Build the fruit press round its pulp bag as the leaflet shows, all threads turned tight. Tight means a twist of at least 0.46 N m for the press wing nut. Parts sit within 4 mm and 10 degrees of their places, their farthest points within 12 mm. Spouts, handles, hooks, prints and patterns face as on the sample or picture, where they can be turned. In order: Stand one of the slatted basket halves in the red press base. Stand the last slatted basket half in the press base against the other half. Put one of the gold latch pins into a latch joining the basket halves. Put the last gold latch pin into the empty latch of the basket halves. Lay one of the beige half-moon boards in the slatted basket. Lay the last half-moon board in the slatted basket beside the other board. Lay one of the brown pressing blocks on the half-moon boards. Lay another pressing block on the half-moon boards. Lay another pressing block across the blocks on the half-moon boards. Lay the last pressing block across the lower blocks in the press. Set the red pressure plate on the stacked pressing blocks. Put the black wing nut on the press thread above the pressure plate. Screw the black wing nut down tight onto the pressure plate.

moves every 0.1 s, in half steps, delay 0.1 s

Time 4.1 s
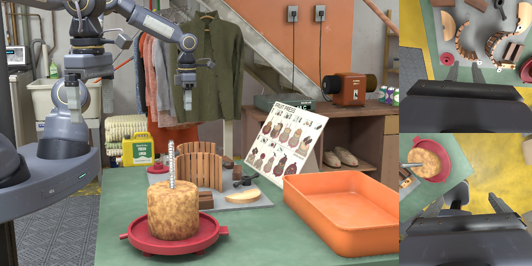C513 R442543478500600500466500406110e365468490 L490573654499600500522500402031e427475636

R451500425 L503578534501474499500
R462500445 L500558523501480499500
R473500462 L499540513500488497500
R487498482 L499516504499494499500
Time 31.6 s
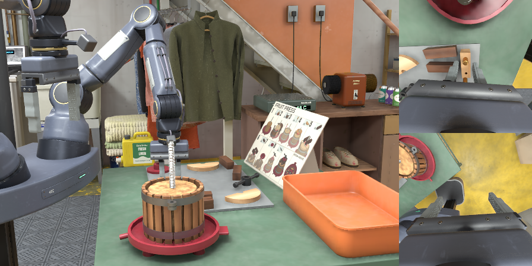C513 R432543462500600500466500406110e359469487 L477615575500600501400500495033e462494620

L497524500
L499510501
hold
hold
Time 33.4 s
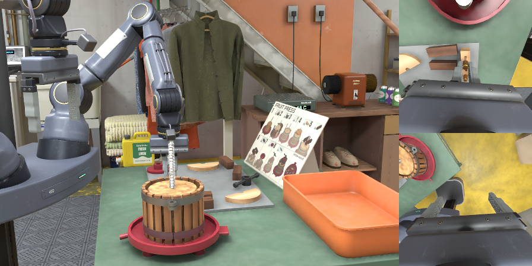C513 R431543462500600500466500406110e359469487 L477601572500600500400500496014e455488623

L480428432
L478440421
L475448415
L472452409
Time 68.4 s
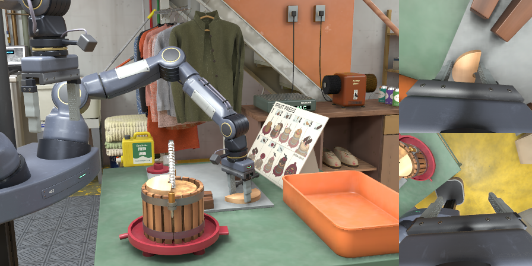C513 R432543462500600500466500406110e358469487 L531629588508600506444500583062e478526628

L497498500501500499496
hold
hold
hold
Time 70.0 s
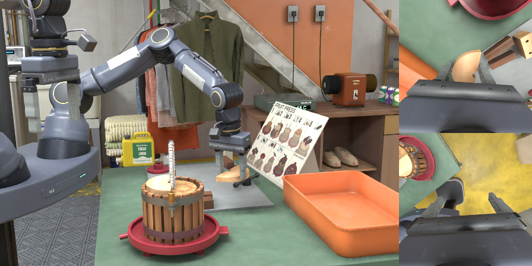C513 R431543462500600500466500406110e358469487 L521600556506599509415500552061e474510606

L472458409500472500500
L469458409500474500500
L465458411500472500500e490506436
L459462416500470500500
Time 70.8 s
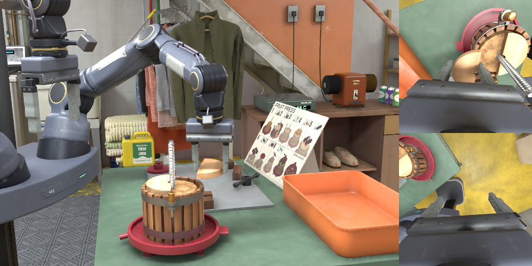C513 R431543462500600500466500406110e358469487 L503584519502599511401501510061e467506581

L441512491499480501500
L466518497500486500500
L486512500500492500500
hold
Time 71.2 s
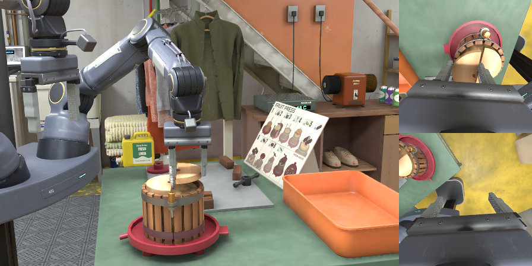C513 R431543462500600500466500406110e359469487 L492588517500599511400500497061e466505580

L497498503
hold
L499498501
hold
hold
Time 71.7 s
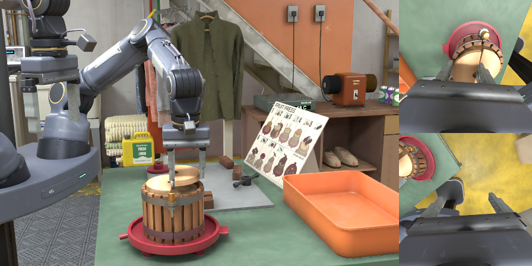C513 R431543462500600500466500406110e358469487 L492588517500599510400500496061e466504580

hold
L499498504
hold
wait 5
L496510501499500513500
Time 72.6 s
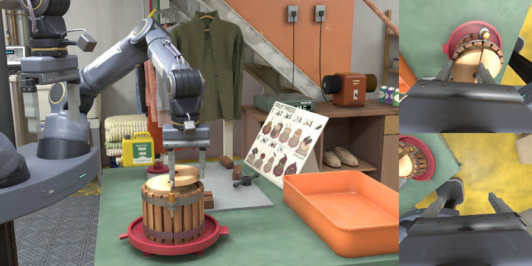C513 R431543462500600500466500406110e358469487 L492588517500599510400500496061e466504581

L492522503500502523500
L493526504500502517500
L494520503500500506513
L496510501
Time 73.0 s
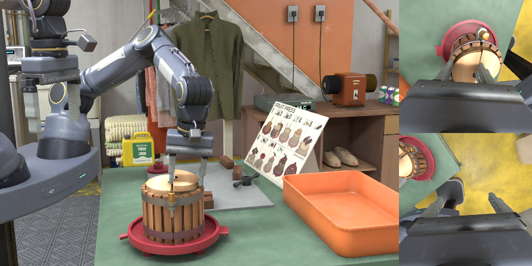C513 R431543462500600500466500406110e358469487 L490593517488599510401489497061e469510580

hold
hold
hold
hold
hold
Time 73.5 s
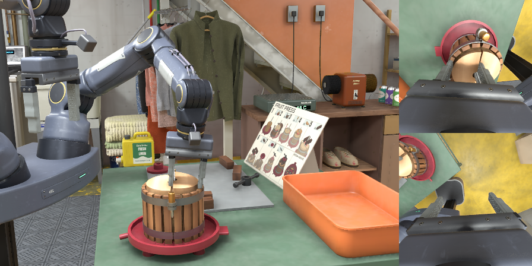C513 R431543462500600500466500406110e358469487 L490593517489599510401489497068e469510580

hold
hold
hold
L500478500
L506460497
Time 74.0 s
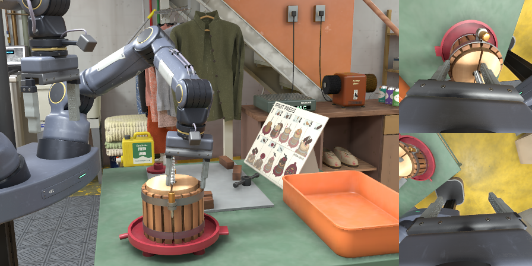C513 R431543462500600500466500406110e358469487 L490593517488599510401489497074e468509580

L524462482499498499500
L543476469
L551490480500496500500
L551502506501496499500
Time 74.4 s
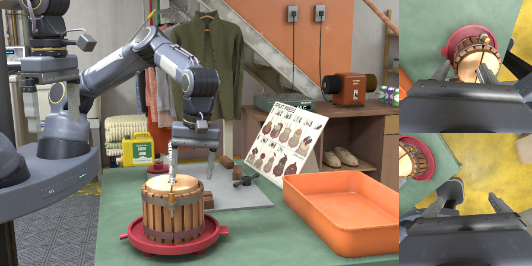C513 R431543462500600500466500406110e358469487 L497586512489599510401489496074e468513574

L542510545500496497500
L532514581500496497500e521488567
R499498504 L522514602500496497500
L518516609500496497500
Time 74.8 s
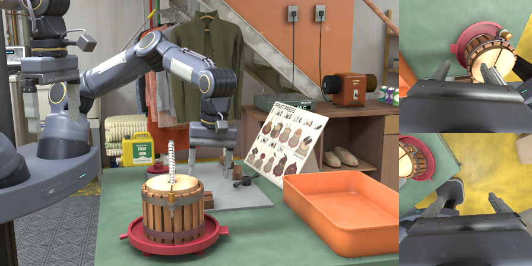C513 R431543462500600500466500406110e358469487 L506589524490599510401490492074e471512585

L515516612499496499500
L514516610499496499496
L512514606501496499500
L512514606501496499500
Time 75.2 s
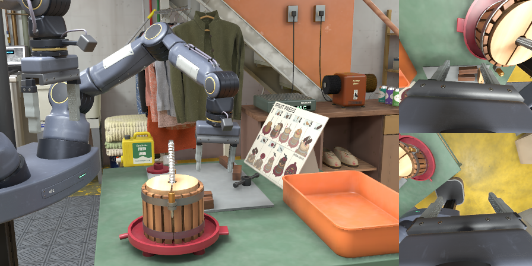C513 R432543462500600500466500406110e359469487 L510592548491599509401492489074e471505603

L514516610501496499500e493490575
L514516610500496497500
L514514608500496497496
L512514609
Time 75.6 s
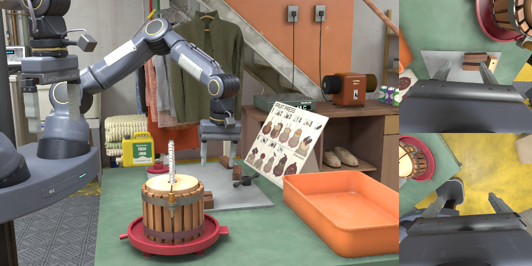C513 R432543462500600500466500406110e359469487 L513596571492599509401494486066e469503619

L512516609501496499496
L515516609
L514516608500496497496
L514516610500496497500
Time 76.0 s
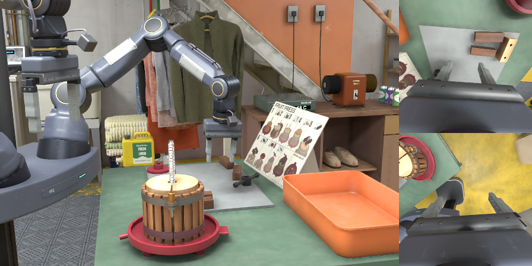C513 R432543462500600500466500406110e359469487 L516600595493599509401495484058e465502631

L514514608501496499496e486510551
L514514608501496499500
L514516608500496497495
L512516609500496497500
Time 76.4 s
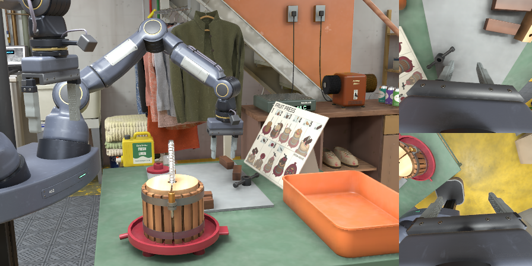C513 R432543462500600500466500406110e359469487 L520603619494599509402496481049e462504641

L512514606501496499500
L512516609501496499500
L512516606500496497500
L512516609500496497500
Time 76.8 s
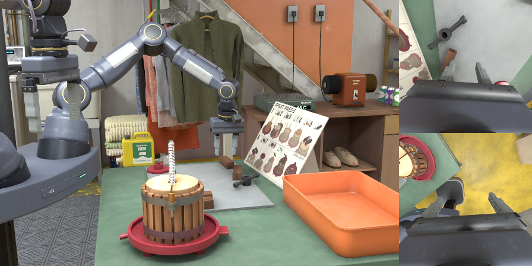C513 R432543462500600500466500406110e359469487 L523607642495599509402497478049e460508649

L514516608501496499500
L514516605501496499500e498544535
L512518598500496497500
L510522592501496496500
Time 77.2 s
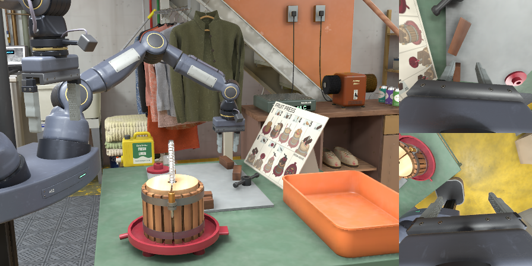C513 R432543462500600500466500406110e359469487 L526611666496599509403498475049e459517657

L508522568
L504520541501498499500
L500512517
hold
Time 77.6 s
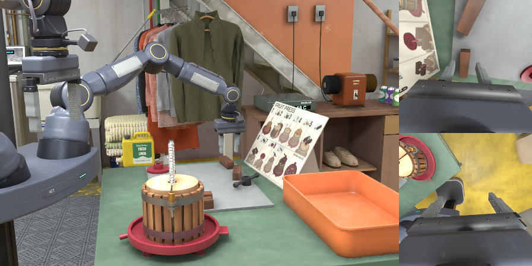C513 R432543462500600500466500406110e359469487 L528616679497600509404500473049e460524660

hold
hold
L499498499
hold
L499498496
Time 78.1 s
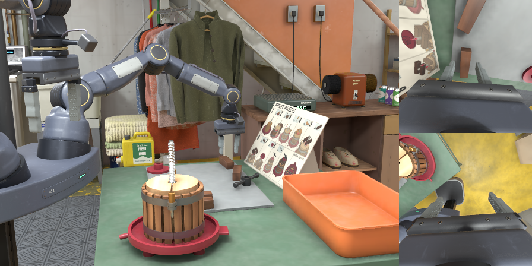C513 R432543462500600500466500406110e359469487 L528617679497599510404500473049e460524660

hold
hold
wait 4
L497512500
L497528500
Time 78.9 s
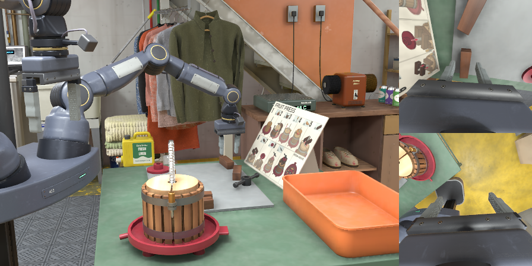C513 R432543462500600500466500406110e359469487 L528618679497599510404500473049e461524659

L497538500
L497540500
L497532500
L499522499
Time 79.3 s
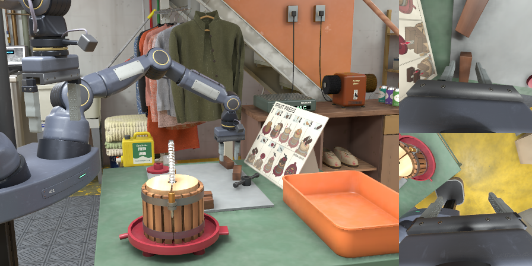C513 R432543462500600500466500406110e359469487 L528625679497599510404500473049e462529660

L499508499
hold
L497498500
L497498500500500500460
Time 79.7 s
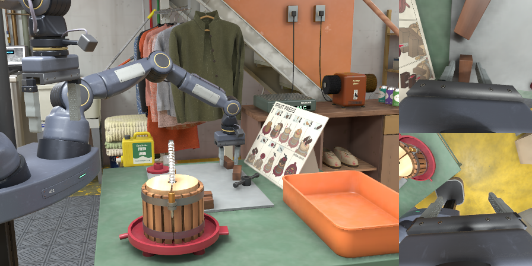C513 R432543462500600500466500406110e359469487 L528628679497599510404500473049e463530660

L499498499500500500460
L499498499500500500460
L499498499500500500460
L497498500500500500471
hold
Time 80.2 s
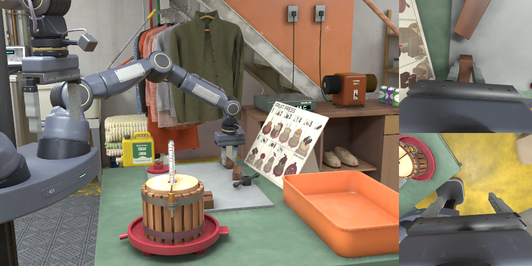C513 R432543462500600500466500406110e359469487 L528628679497599510404500473028e463531660

hold
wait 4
L499478499
L499460496501498499500
L494452480501492499500
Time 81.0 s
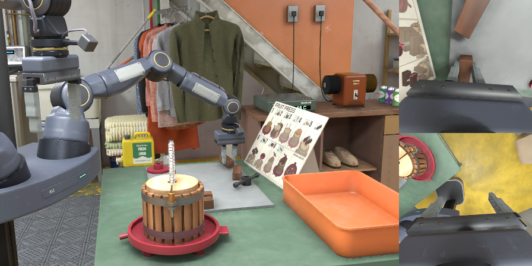C513 R432543462500600500466500406110e359469487 L528624679497599510404500473028e462528659

L487456459500486500500
L480460432500480500500
L475462412500476500500
L473464402500474500500e493448473
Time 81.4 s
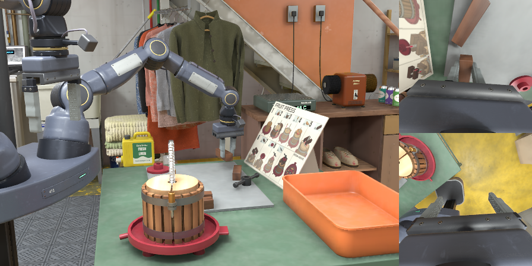C513 R432543462500600500466500406110e359469487 L524615665496599510409501459028e460516655

L472466398499474501500
L472470401499476501500
L473470397500476500500
L473472400500476500500
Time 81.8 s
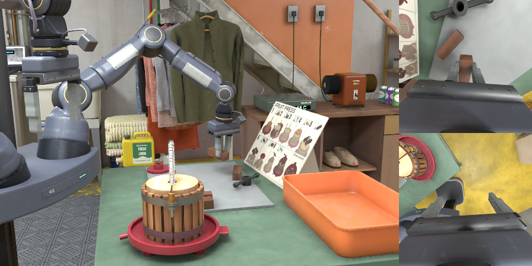C513 R432543462500600500466500406110e359469487 L519609643494599509418501443028e459505648

L473472400500474500500
L473470400499474501500
L472470398499474501500
L472472401500476500500
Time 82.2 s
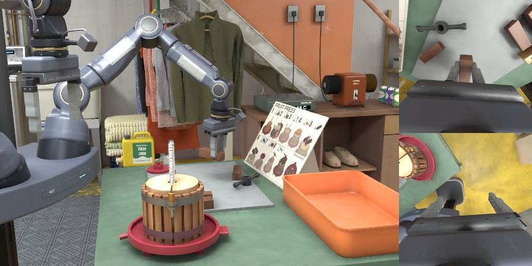C513 R432543462500600500466500406110e359469487 L513603621493599507431500428028e459498639

L473472400500476500500e502482465
L473472400500476500500
L472470398500474500500
L473470400500474500500
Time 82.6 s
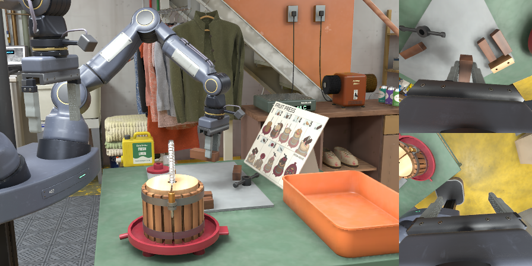C513 R432543462500600500466500406110e359469487 L508597598492599506445501416028e459494630

L473472402499476501500
L472472401499476501500
L472472398500474500500
L473472400500474500500
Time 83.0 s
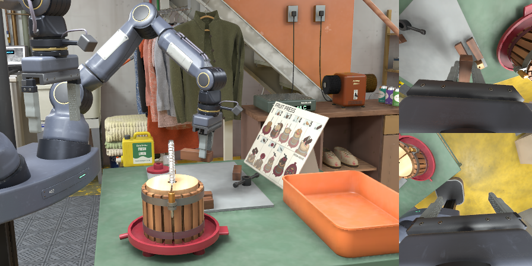C513 R432543462500600500466500406110e359469487 L502591577490599505462501407028e459491619

L473472400500474500500
L473472402499476499500e506500452
L472472398497476500500
L473472400500476500500
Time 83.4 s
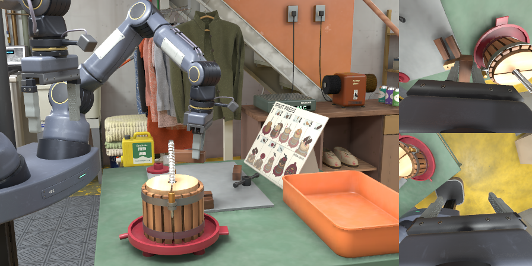C513 R432543462500600500466500406110e359469487 L497585554490599502481500402028e460490608

L472476404500476500500
L468480411500476500500
L466490424500478500500
L475506449499482499500
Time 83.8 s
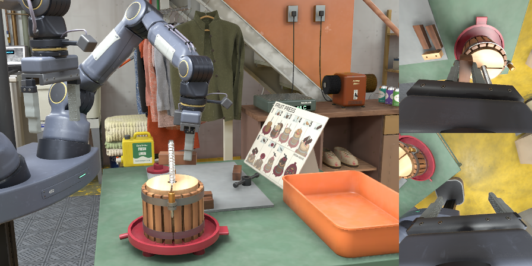C513 R432543462500600500466500406110e359469487 L490581534489599501498501400028e459491595

L487518476497488500500
L493516493
hold
hold
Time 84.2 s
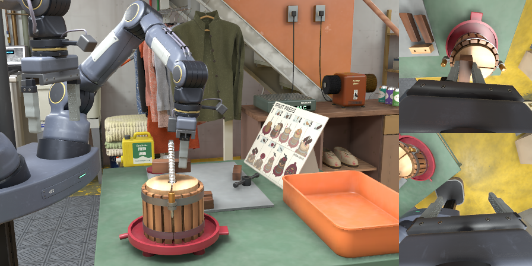C513 R432543462500600500466500406110e359469487 L488584531489599499504500400028e459492592

hold
hold
hold
L499498504
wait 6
L500510503501498499500
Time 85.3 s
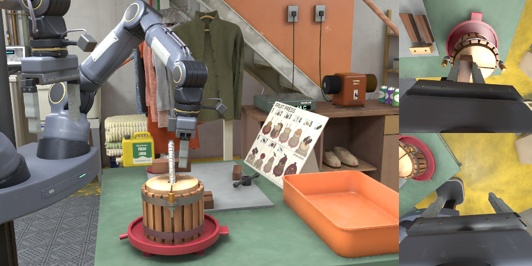C513 R432543462500600500466500406110e359469487 L488584531489599499504500400028e459492593

L500520503
L499522501
L499516501500500500512
L499508501
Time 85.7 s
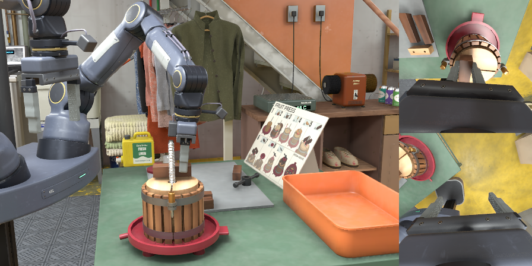C513 R432543462500600500466500406110e359469487 L489588531490599500504501400028e460493591

hold
hold
hold
hold
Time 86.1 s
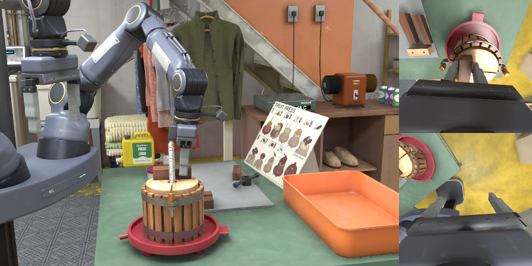C513 R432543462500600500466500406110e359469487 L489589531490599500504501400040e461493591

hold
hold
L497478503
L500460506
L508458517500498500500
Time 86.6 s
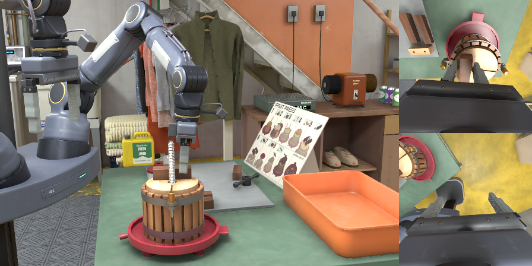C513 R432543462500600500466500406110e359469487 L489585532490599500504501400040e459492592

L521466535500494500500e500492531
L535486558500492500500
L542508574500492500500
L537532579500492500500
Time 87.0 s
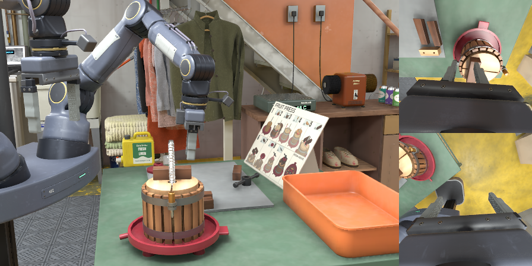C513 R432543462500600500466500406110e359468487 L496582543490599500509501400040e460490600

L528550582500492500500
L520562576500492500500
L514570574500492500500
L510574572500492500500
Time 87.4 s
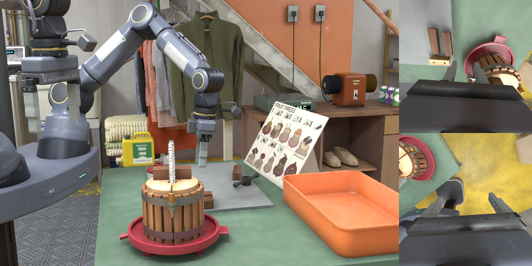C513 R432543462500600500466500406110e359469487 L501595559489599499516501401040e463493608

L510572566499492499500
L508570559499492499500
L505568554500494500500
L504554538500496500500
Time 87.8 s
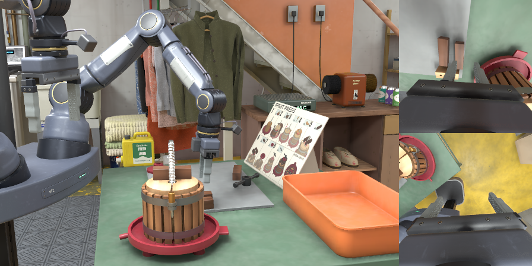C513 R432543462500600500466500406110e359469487 L503611573490599498521500402040e467499613

L501538521500496500500e514524509
L499518510e508514506
Le503504500
hold
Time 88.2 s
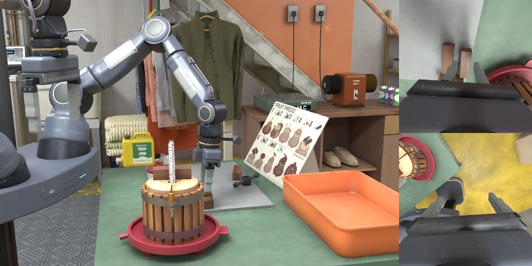C513 R432543462500600500466500406110e359469487 L503616576489599498523500403040e469502614

hold
hold
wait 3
L499514499
L499528499501500499500
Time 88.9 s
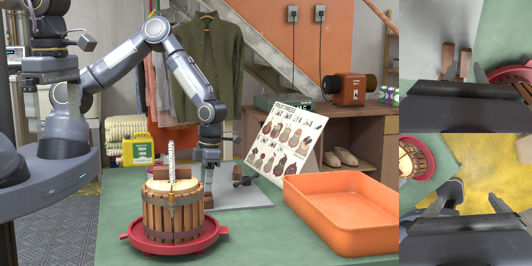C513 R432543462500600500466500406110e359469487 L503617575490599498523500403040e469503613

L500540500
L500540500
L499534501
L497524500
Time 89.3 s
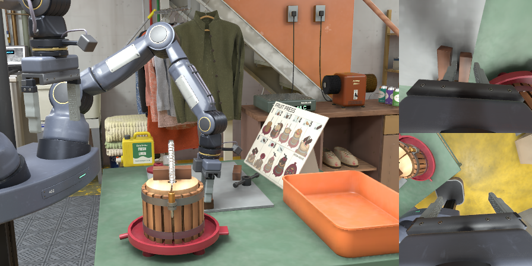C513 R432543462500600500466500406110e359469487 L503627575490599498523501403040e473508611

hold
L499502501
L499498501500500500460
hold
